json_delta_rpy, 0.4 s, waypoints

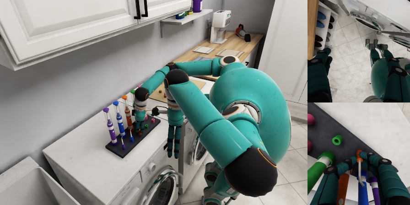R 504 63 58, 16 5 -99, -34 94 -1, 5, tips 0 -12 145, 12 9 147, -12 10 147. L 246 312 277, 0 1 -100, 0 -100 -1, 126, tips 0 75 145, 12 -74 147, -12 -74 147. Base. Camera 161 804 772, 26 -79 -55, -96 -26 -7

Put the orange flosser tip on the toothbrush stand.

{"right": {"position": {"x": 0.5, "y": -1.9, "z": -1.6}, "rotation": {"roll": -0.4, "pitch": -0.5, "yaw": 0.0}, "grip": 0.11, "thumb": {"thumb_x": 0.0, "thumb_y": -5.3, "thumb_z": 0.1}, "index": {"index_x": 0.0, "index_y": 5.5, "index_z": 0.8}, "middle": {"middle_x": 0.0, "middle_y": 6.1, "middle_z": 0.0}}, "left": {"position": {"x": -0.2, "y": 0.1, "z": 0.1}}, "base": {"forward": 0.2, "left": 0.4, "turn_left": 0.0}}
